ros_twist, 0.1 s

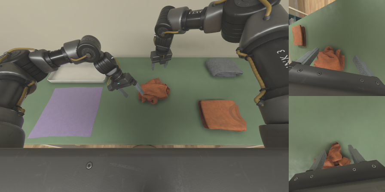R 641 -94 122, 17 -1 -99, 21 -98 4, 70. L 442 60 108, -22 -53 -82, 22 79 -57, 110. Base. Head 0 57. Camera 120 0 586, 54 0 -84, 0 -100 0

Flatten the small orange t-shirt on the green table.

right_twist: {linear: {x: 0.000, y: 0.000, z: 0.000}, angular: {x: 0.00, y: 0.00, z: 0.00}}
right_gripper: {position: 0.070}
left_twist: {linear: {x: -0.006, y: -0.047, z: 0.012}, angular: {x: 0.65, y: -0.25, z: -0.33}}
left_gripper: {position: 0.110}
cmd_vel: {linear: {x: 0.000, y: 0.000}, angular: {z: 0.00}}
head: {pan: 0.00, tilt: 0.00}
